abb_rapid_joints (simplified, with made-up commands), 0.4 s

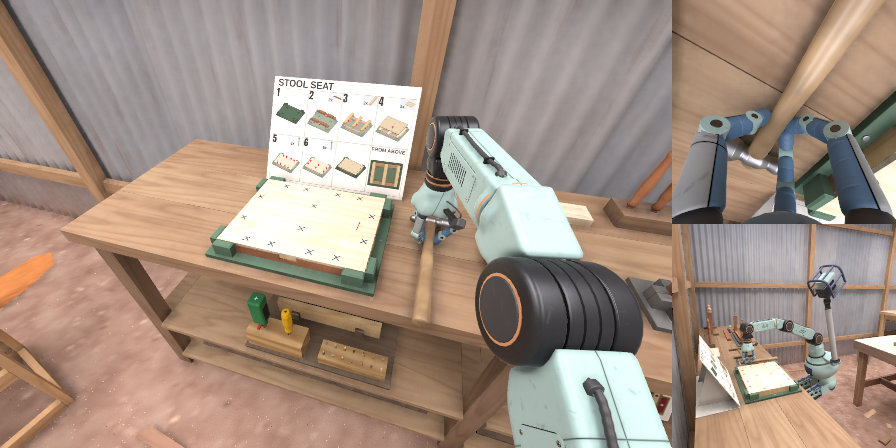R joints -16 45 34 -4 88 -74, 648 176 798, -1 -1 -100, -1 100 -1, 13, tips 0 -25 145, 6 7 140, -6 7 141. Torso joints 26. Base. Head 17 41. Camera 103 234 1277, 72 22 -65, 29 -96 0
MoveAbsJ [-16.5,45.5,33.5,-4.2,88.0,-74.2], v10, fine, tool0;
g_MoveTo 12.9;
Set_thumb [0.0,-25.1,145.2];
Set_index [6.0,6.5,140.3];
Set_middle [-6.4,6.7,140.7];
Set_torso [25.7];
Set_base [0.0,0.0,0.0];
Set_head [16.6,40.9];

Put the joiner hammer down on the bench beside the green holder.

MoveAbsJ [-16.5,45.5,33.0,-4.3,88.4,-74.2], v10, fine, tool0;
g_MoveTo 9.9;
Set_thumb [0.0,8.9,123.2];
Set_index [3.0,-14.5,131.3];
Set_middle [-1.4,-15.3,130.7];
Set_base [-0.1,-0.1,0.0];
